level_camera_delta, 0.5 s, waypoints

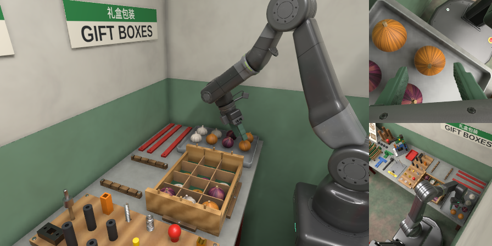R 233 425 839, 45 88 -14, 21 -25 -94, 62. Base. Camera 499, 0 40 92, 100 0 0

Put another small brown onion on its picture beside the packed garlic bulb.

R515535495501500500500 B500500500
